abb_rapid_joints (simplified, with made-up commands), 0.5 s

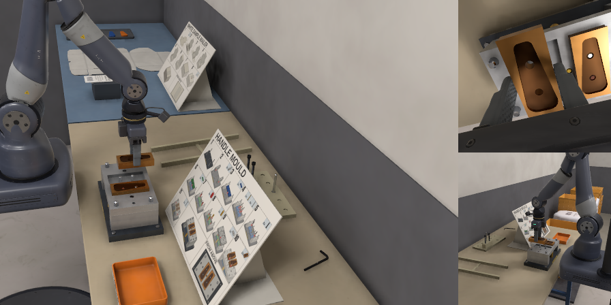R joints 7 21 118 0 40 -7, 356 -38 150, 0 0 -100, 0 -100 0, 46. Torso joints 595. Base. Camera 159 -1294 899, 32 81 -49, 94 -32 7
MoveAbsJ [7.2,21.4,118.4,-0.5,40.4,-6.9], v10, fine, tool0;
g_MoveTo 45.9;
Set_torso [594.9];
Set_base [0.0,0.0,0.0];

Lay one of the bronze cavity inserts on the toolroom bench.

MoveAbsJ [-2.0,34.3,99.5,0.1,46.0,1.9], v300, fine, tool0;
g_MoveTo 35.8;
Set_base [0.1,0.1,0.0];
